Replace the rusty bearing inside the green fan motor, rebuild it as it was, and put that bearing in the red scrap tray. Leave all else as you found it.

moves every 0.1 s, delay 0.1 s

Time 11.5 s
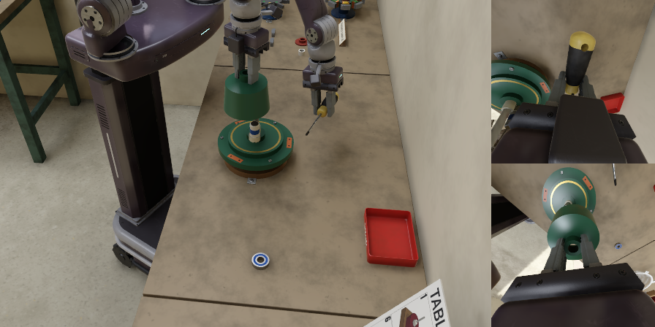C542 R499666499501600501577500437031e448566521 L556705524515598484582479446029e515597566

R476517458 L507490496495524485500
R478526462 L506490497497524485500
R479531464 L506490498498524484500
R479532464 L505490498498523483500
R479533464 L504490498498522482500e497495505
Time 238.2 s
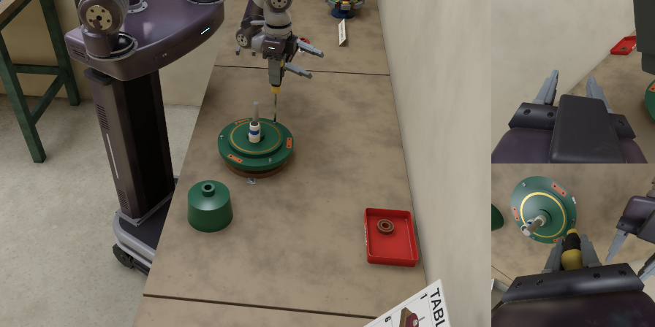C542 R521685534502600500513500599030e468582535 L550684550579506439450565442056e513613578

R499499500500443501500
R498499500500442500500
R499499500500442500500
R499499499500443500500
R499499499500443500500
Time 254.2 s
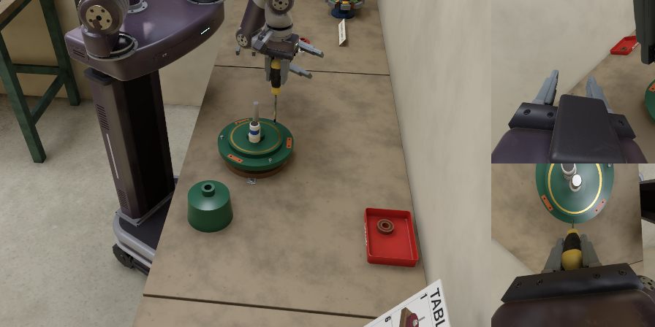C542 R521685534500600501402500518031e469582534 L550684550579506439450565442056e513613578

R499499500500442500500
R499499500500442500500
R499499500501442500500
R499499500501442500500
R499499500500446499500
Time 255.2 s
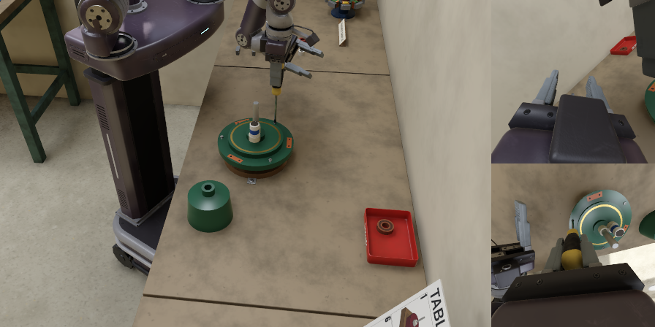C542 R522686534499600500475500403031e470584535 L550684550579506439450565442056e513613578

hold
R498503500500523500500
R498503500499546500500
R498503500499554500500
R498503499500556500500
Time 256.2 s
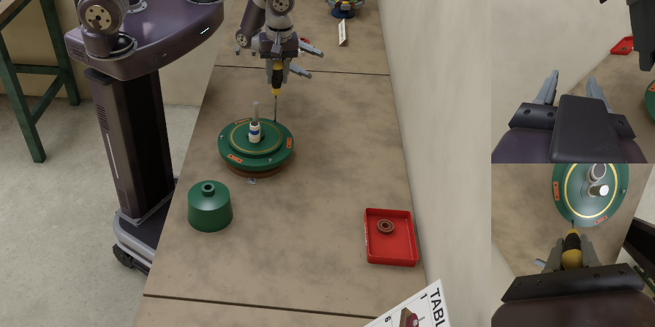C542 R521686534500600502401500514031e469583534 L550684550579506439450565442056e513613578

R499503500500555499500
R499503500499556499500
R499503500499556500500
R499503500500555500500
R498503499500552499500
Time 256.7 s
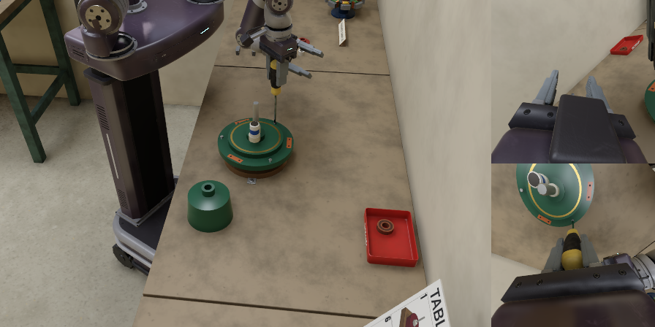C542 R522686534501600501460500592031e469583534 L550684550579506439450565442056e513613578

R498503500500534499500
R498503500
R498503500500504500500
hold
hold
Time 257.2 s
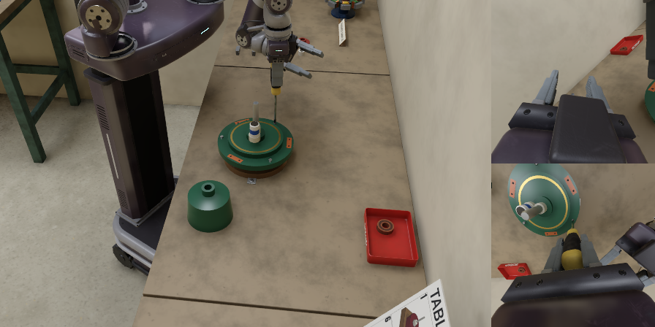C542 R522686534502600500498500600031e469582535 L550684550579506439450565442056e513613578

R498501500500498500500
R498499500500495500500
R498492500500496500500
R498485500500496500500
R495482503500484500500
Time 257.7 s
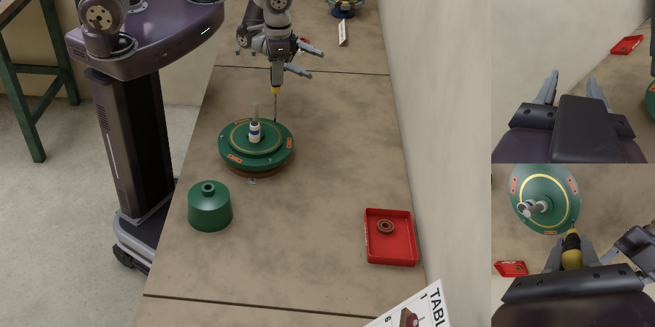C542 R521683534502600501491500600031e467581535 L550684550579507439450565442056e513613578

R491483505500470501500
R485489507500464500500
R478496509500462500500
R470499509500462500500
R465500506500463500500
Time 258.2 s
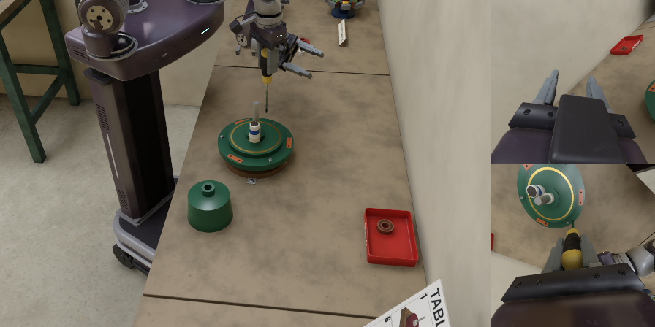C542 R512679538502600501432500573031e459575536 L550684550579506439450565442056e513613578

R461499499500463501500
R459499493500462501500
R461499485500463501500
R464499479500463500500e476493491
R470499474500463500500e480496490
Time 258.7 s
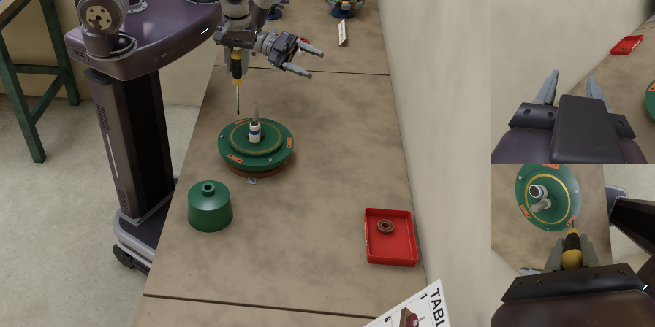C542 R492679533501600502401501512031e446569534 L550684550579506439450565442056e513613578

R476499472499462501500
R484499473499462501500
R490500476499463500500
R494500481500463500500
R497499488500463500500
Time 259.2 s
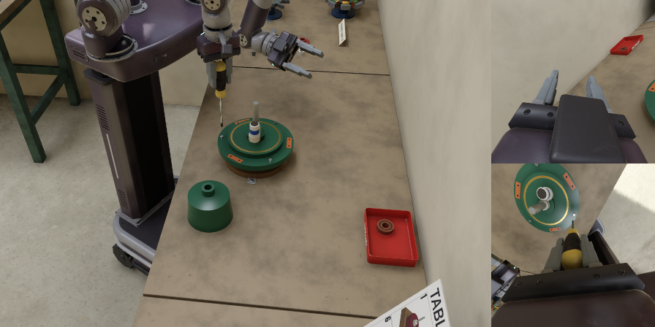C542 R484679519499600502417500444031e442568529 L550684550579506439450565442056e513613578

R499502494499463500500
R499506498499465500500
R499507500500478500500
R499506501
R499503501500499499500
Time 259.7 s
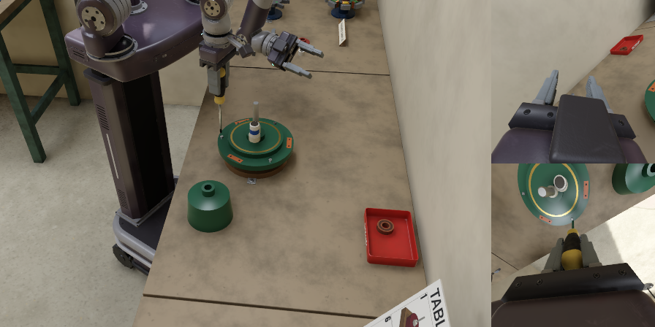C542 R484682518498600500453500412031e444569528 L550684550579506439450565442056e513613578

hold
hold
hold
hold
R500501501
R501503501
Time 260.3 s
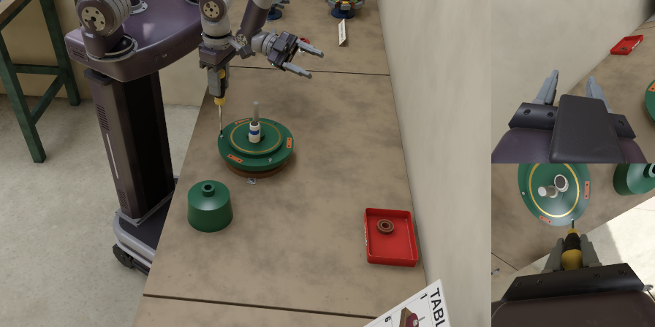C542 R484683518499600500453500412031e444570528 L550684550579506439450565442056e513613578

R500506501
R499508500
R499506500
R499502500500500500500
hold
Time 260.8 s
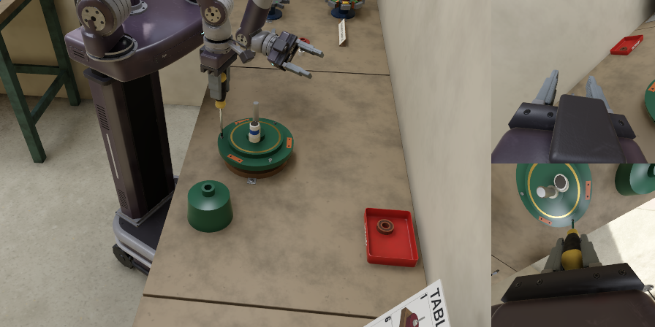C542 R484685518499600501453500412031e446571527 L550684550579506439450565442056e513613578

hold
R499502500500524500500
R499502500500548500500
R499502500500557500500
R499501500500558500500
R499501500500558500500
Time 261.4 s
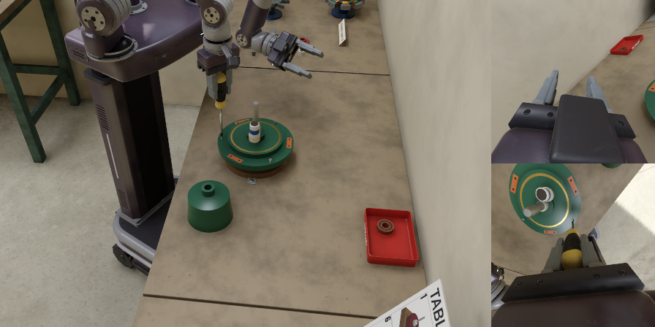C542 R484685518500600502408500461031e446571527 L550684550579506439450565442056e513613578

R499501500500558500500
R499501501500558500500
R499501501499558500500
R499501500500558500500
R499501500500558500500
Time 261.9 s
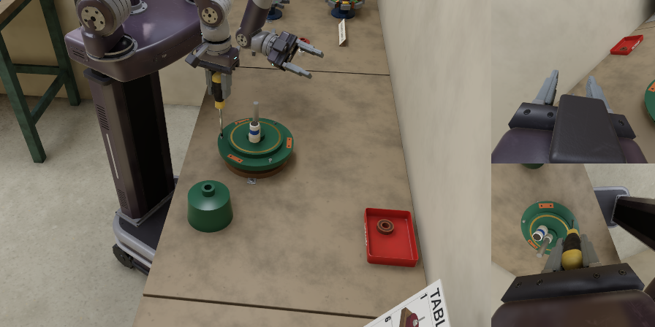C542 R484685518501600501423500563031e446571527 L550684550579506439450565442056e513613578

R499501500500558500500
R499501500499558500500
R499501500499558500500
R499501500500557500500
R499501500500558500500
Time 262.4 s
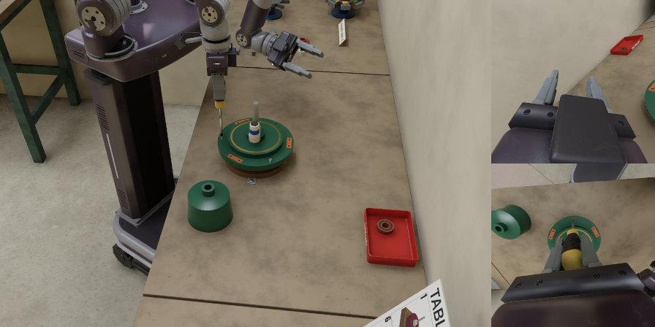C542 R484685518502600500520500598031e446570527 L550684550579506439450565442056e513613578

R499501500499559500500
R499501500499558500500
R499501500500558500500
R499501500500558500500
R499501500500558500500
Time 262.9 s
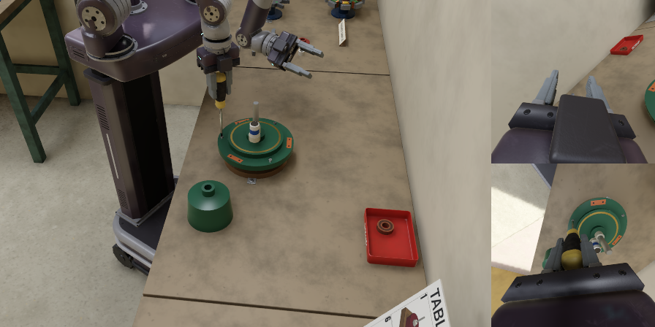C542 R484685518501600499596500527031e447570528 L550684550579506439450565442056e513613578

R499501500499559500500
R499500500499554500500
R498498500500534500500
R498496500500508499500
R499495500500477500500
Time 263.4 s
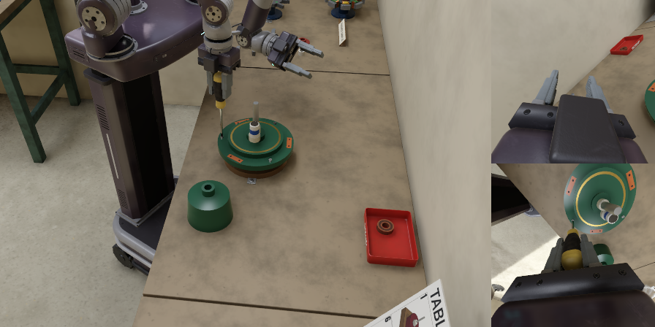C542 R484685518500600499584500446031e446570528 L550684550579506439450565442056e513613578

R499497501500454500500
R499499501500445500500
R499499500500443500500
R499499500500443500500
R499499500500443500500
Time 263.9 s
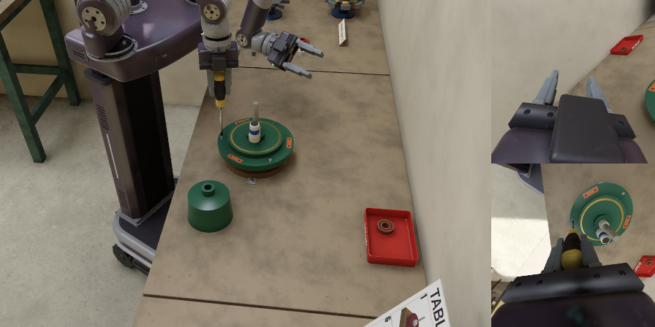C542 R484684518501600498595500532031e446570528 L550684550579506439450565442056e513613578

R498499501500442500500
R498499501500443500500
R499499500500443500500
R499499500500443500500
R499499500500443500500
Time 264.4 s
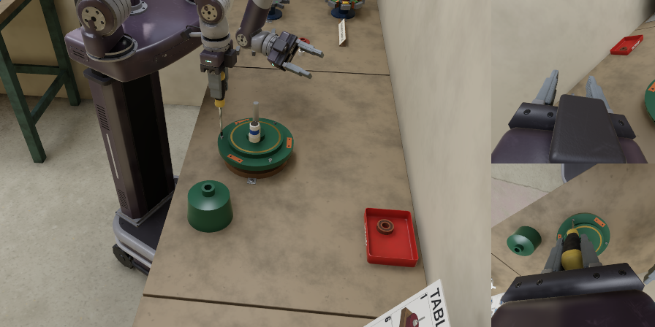C542 R484684518502600500516500599031e445569528 L550684550579506439450565442056e513613578

R499499500500443500500
R499499500500442500500
R499499500500442500500
R499499501500443500500
R499499501500442500500
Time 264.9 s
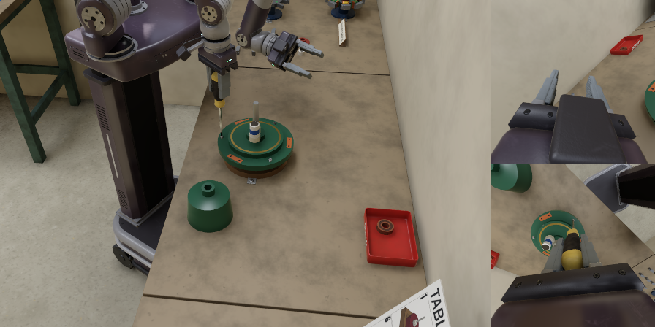C542 R484684518501600501420500560031e446570527 L550684550579506439450565442056e513613578

R499500500500442499500
R499500500500442499500
R499499500500442500500
R499499501500442500500
R499499501500443500500
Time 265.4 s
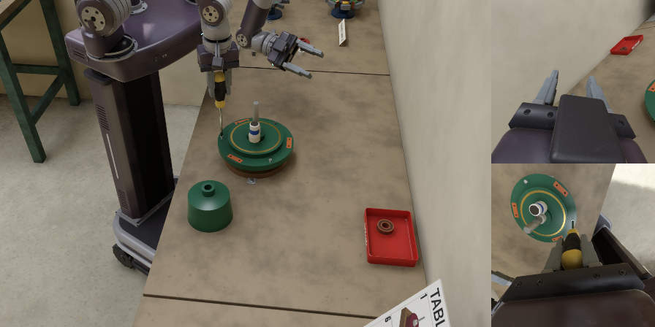C542 R484684518500600501410500456031e446570527 L550684550579506439450565442056e513613578

R499499501500447500500
R499502500500466500500
R499504500500488499500
Re497506500
R499501500500500500500
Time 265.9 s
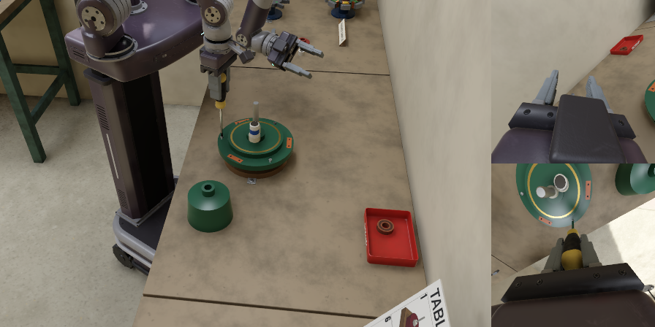C542 R484685518499600501453500412031e447571527 L550684550579506439450565442056e513613578

hold
hold
R499502500500524500500
R499502500500549500500
R499503500500558500500
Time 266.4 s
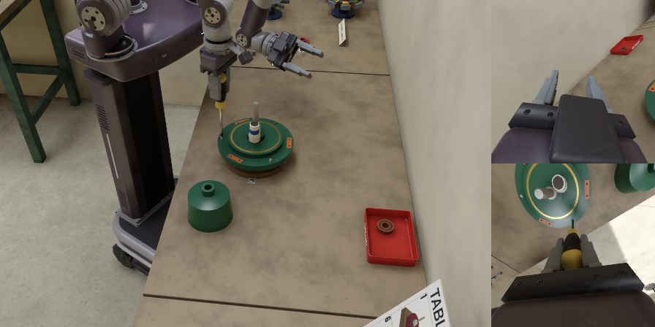C542 R484685518499600501433500425031e447571527 L550684550579506439450565442056e513613578

R499503501500559500500
R499503501500559500500
R499503500500558500500
R499503500500558500500
R499503500500559500500
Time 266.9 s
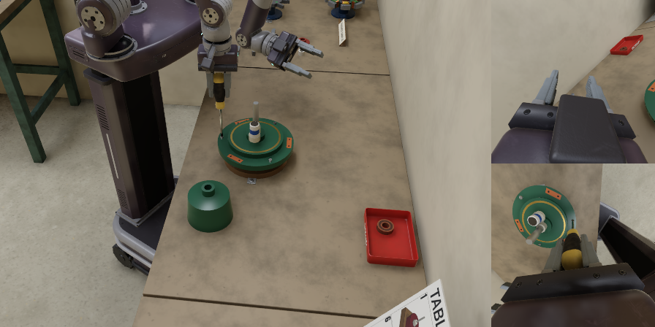C542 R484685518500600502403500524031e447571527 L550684550579506439450565442056e513613578

R499503500499560500500
R499503500499559500500
R499502500500559500500
R499502500500559499500
R499502500499559500500
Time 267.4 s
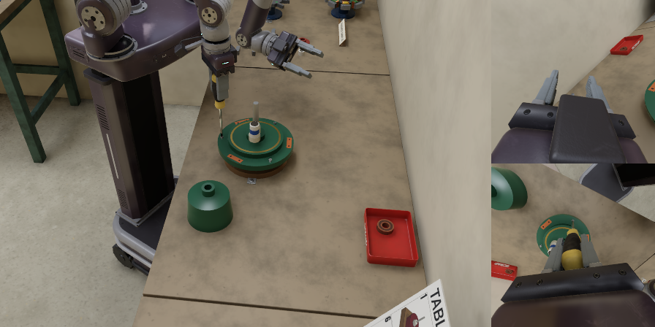C542 R484686518502600501477500597031e446570527 L550684550579506439450565442056e513613578

R499502500499559500500
R499502500500559500500
R499502500500559500500
R499502500500558500500
R499502500499559500500
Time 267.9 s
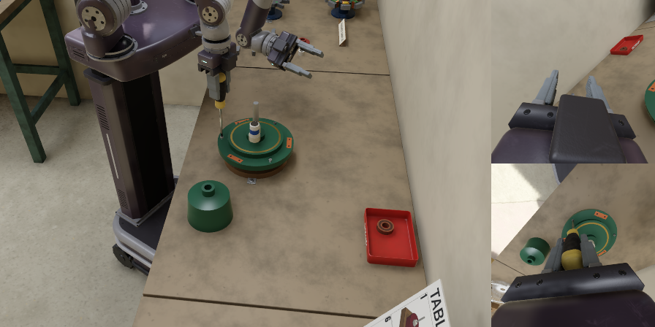C542 R484686518501600499576500565031e447570528 L550684550579506439450565442056e513613578

R499502500499558500500
R499502500500558500500
R499502499500559500500
R499502500500555500500
R498499500499535499500
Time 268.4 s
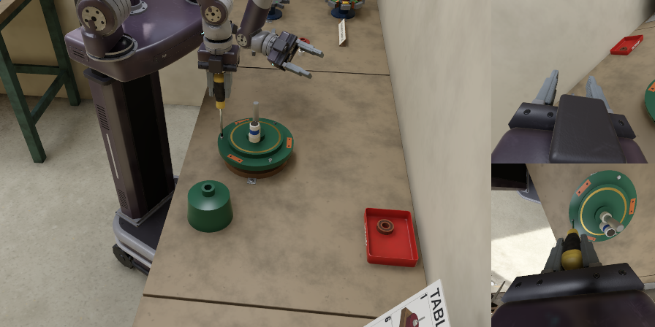C542 R484686518499600499593500464031e447571528 L550684550579506439450565442056e513613578

R498497500499509499500
R499496500500478500500
R499498500500455500500
R499499501500445500500
R499499501500443500500
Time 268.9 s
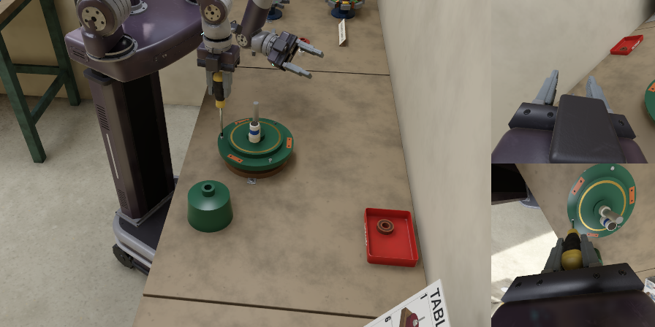C542 R484685518500600498599499489031e446570528 L550684550579506439450565442056e513613578

R499499501500443500500
R498499500500443500500
R498499500500442500500
R499499500500442500500
R499499500500442500500
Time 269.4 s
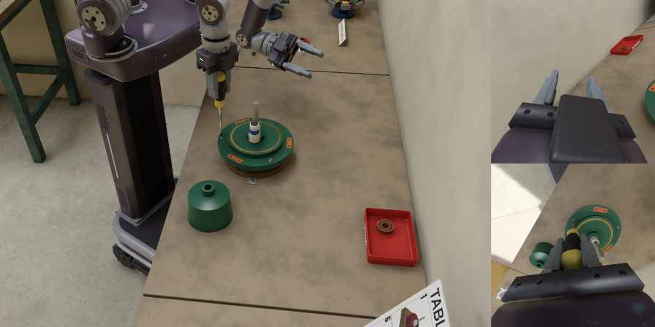C542 R484685518502600499556500583031e446570528 L550684550579506439450565442056e513613578

R499499500500443500500
R499499501500443500500
R499499501500442500500
R499499500500442500500
R499499500500442500500
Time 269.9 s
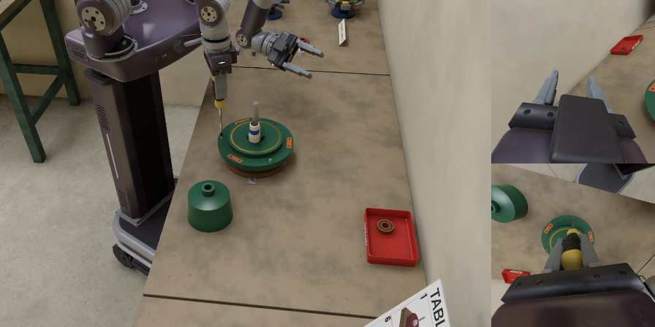C542 R484685518502600501452500588031e446570527 L550684550579506439450565442056e513613578

R499500500500443500500
R499500500500443500500
R499499500500443499500
R499499500500443499500
R499499500500442500500
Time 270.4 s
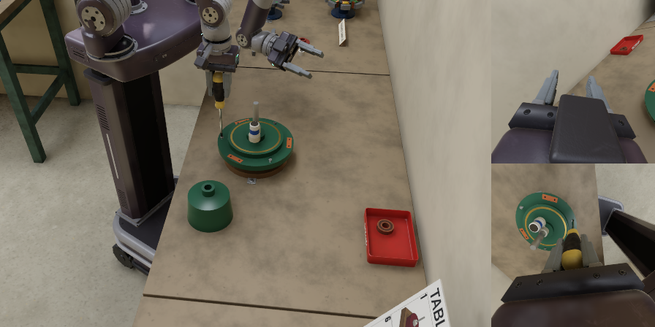C542 R484685518500600502400501498031e447570527 L550684550579506439450565442056e513613578

R499499501500443500500
R500499501500442500500
R499499501500446500500
R499501501500467499500
R499504500500488499500
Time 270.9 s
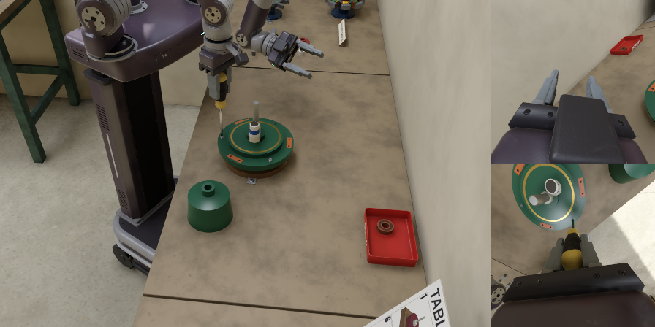C542 R484685518499600500449500414031e447570527 L550684550579506439450565442056e513613578

R499503500500498500500
R499502500
hold
hold
R499502500500525500500
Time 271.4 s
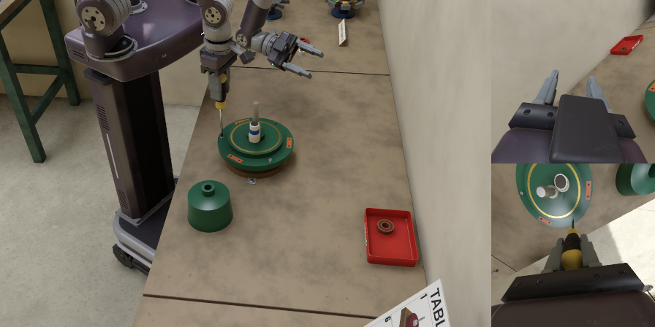C542 R484686518499600501453500412031e448571527 L550684550579506439450565442056e513613578

R498503500500549500500
R498503500500557500500
R499503500500559500500
R499503500500559500500
R499503500500559500500
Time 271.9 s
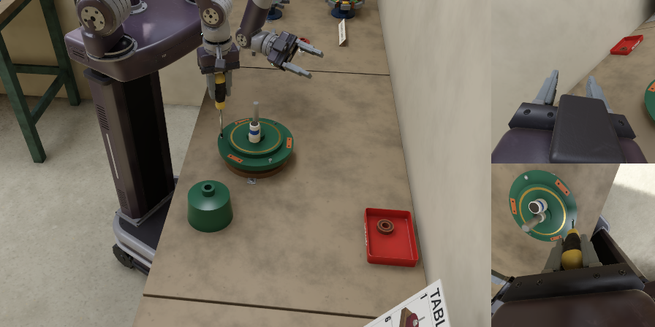C542 R484686518500600502400500492031e447570526 L550684550579506439450565442056e513613578

R499503501499559500500
R499503501499558500500
R499503500500558500500
R499503499500559500500
R499503500500559499500
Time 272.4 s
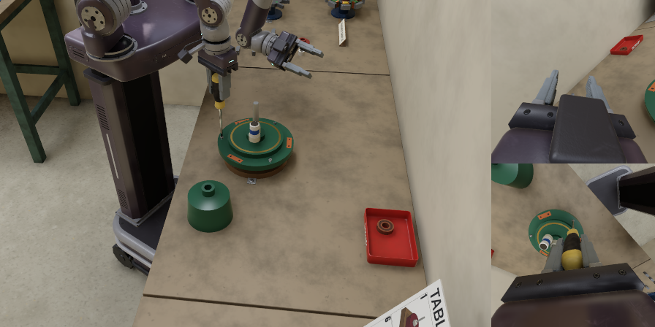C542 R484686518501600501447500585031e447570527 L550684550579506439450565442056e513613578

R499503500500559499500
R499503500500559500500
R499503500500559500500
R499503500500558500500
R499503500500558500500
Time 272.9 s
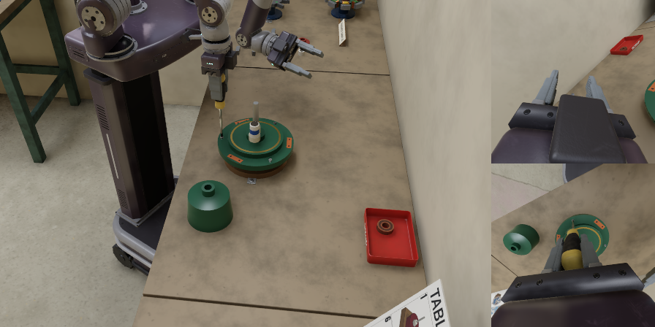C542 R484686518502600499551500586031e447570527 L550684550579506439450565442056e513613578

R499503500499558500500
R499503500499559500500
R499503500500559500500
R499503500500558499500
R499502500500558499500
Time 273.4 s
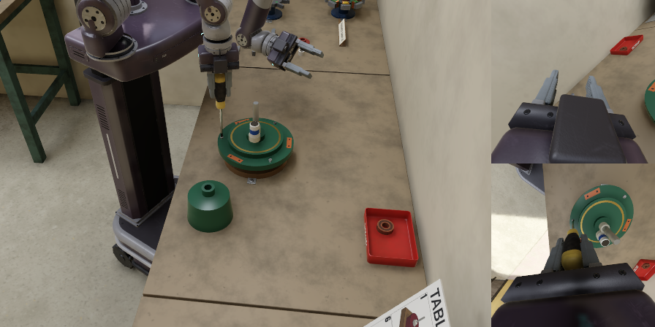C542 R484686518500600498600500495031e448570528 L550684550579506439450565442056e513613578

R499502500500555500500
R499500500500535500500
R499497500500510500500
R499497500500479500500
R498498501500455499500
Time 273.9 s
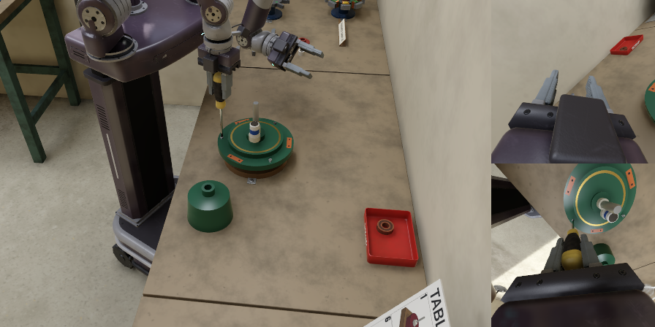C542 R484685518499600499591500459031e448570527 L550684550579506439450565442056e513613578

R498499501500444499500
R499499501500443500500
R499499500500443500500
R499499500500442500500
R499499500500442500500
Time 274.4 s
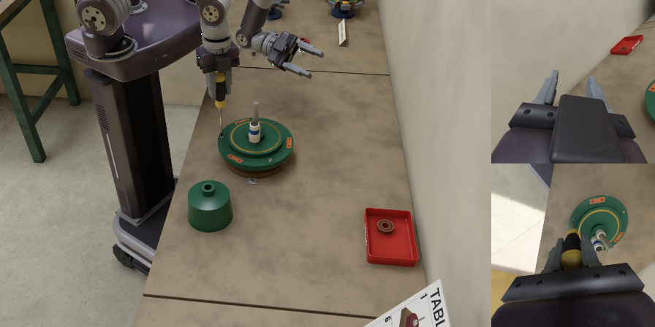C542 R484685518502600499580499560031e447569528 L550684550579506439450565442056e513613578

R499499500500442500500
R499499500500442500500
R499499501500442500500
R499499501500442500500
R499499500500442500500
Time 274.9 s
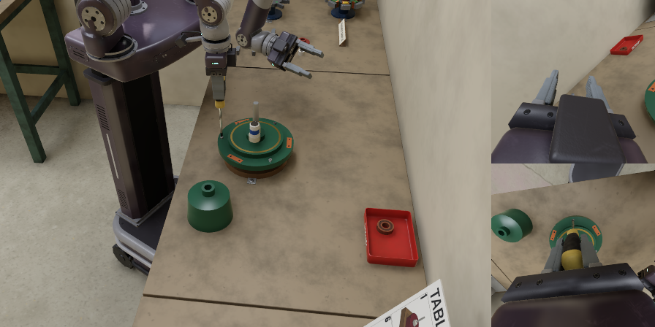C542 R484685518502600500483500599031e447569527 L550684550579506439450565442056e513613578

R499499500500442500500
R499499500500443499500
R499499500500443499500
R499499500500443500500
R499499500500442500500
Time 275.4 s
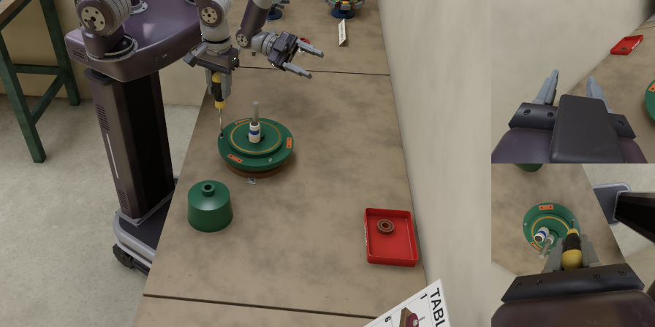C542 R484685518501600502405500530031e447570527 L550684550579506439450565442056e513613578

R499499501500443500500
R499499501500443500500
R499499501500442499500
R499499500500442499500
R499500500500446500500
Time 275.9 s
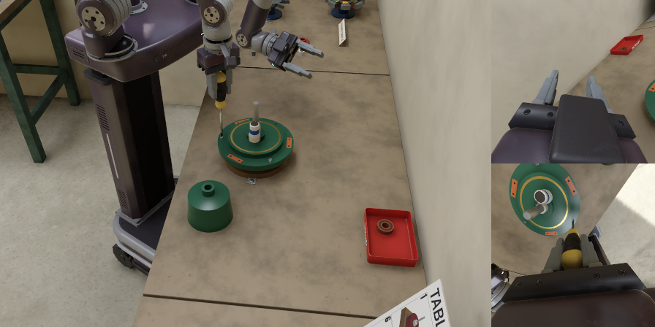C542 R484685518500600501429500430031e447570527 L550684550579506439450565442056e513613578

R499502501500466500500
R499504501
R499503500500498500500
hold
hold
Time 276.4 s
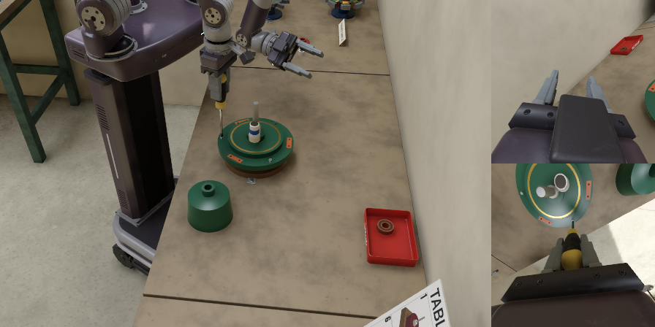C542 R484686518499600501453500412031e448570527 L550684550579506439450565442056e513613578

R498503500500525500500
R498503500500549500500
R498503500499558500500
R499503500499559500500
R499503500500559500500
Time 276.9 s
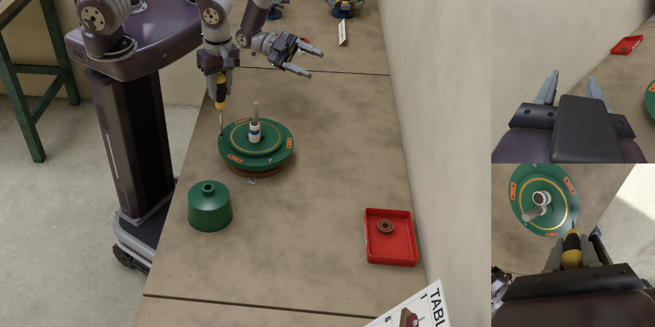C542 R484686518500600501404500471031e448570527 L550684550579506439450565442056e513613578

R499503500500559500500
R499503500500559500500
R499503500500559500500
R499503500500559500500
R499503500500559500500
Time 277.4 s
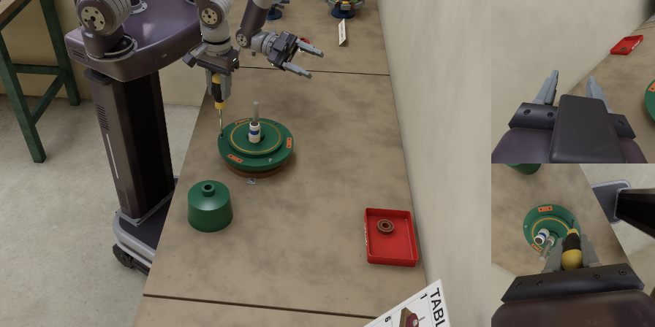C542 R484686518501600501430500571031e448570527 L550684550579506439450565442056e513613578

R499503500500559500500
R499503500500559500500
R499503500499559500500
R499503500499559500500
R499503500500558500500
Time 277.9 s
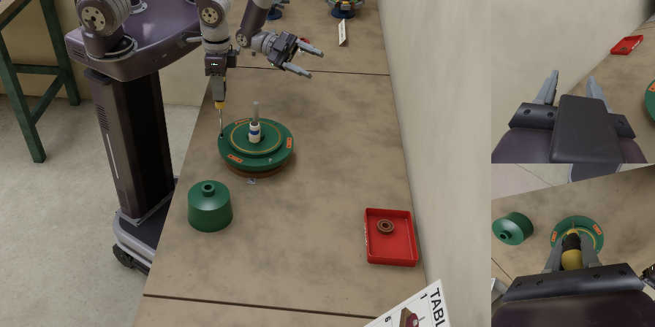C542 R484686518502600499532500595031e448570527 L550684550579506439450565442056e513613578

R499503500500558499500
R498503500500559499500
R499503500500559500500
R499503500500558500500
R499503500500559500500
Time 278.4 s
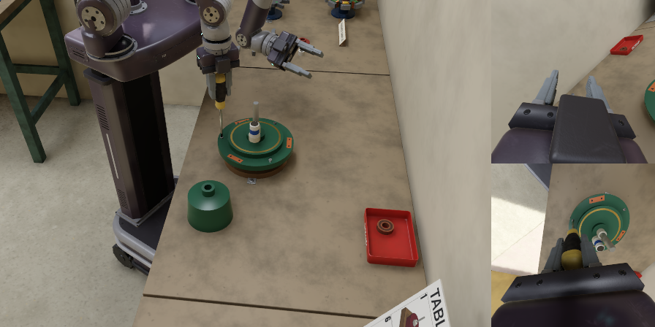C542 R484686518500600499599500516031e448570527 L550684550579506439450565442056e513613578

R499503500500559500500
R499502500499555500500
R499500500499534499500
R499497500500510499500
R499497500500479500500
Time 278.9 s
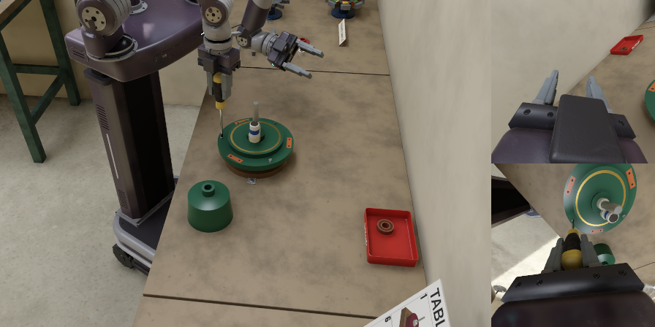C542 R484686518499600499585500448031e448570527 L550684550579506439450565442056e513613578

R499498500500455500500
R498499501500445500500
R498499501500443500500
R499499501500442500500
R499499500500443500500
